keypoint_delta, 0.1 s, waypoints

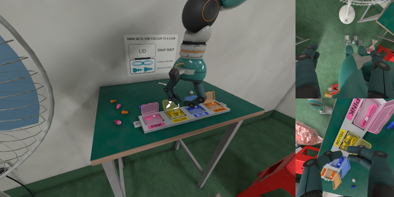R 111 195 289, 0 100 0, -75 0 66, 10, tips 0 -14 130, 12 13 130, -12 13 131. L -227 -69 -103, 0 100 0, 70 0 71, 126, tips 0 75 145, 12 -74 147, -12 -74 147. Base. Head -45 31. Camera 248, 0 51 86, 100 0 0

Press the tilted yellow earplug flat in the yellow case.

R500496499503500499497500505t500496500i500505500m500504499 L500499499500501501499501502 B500500500 E502500
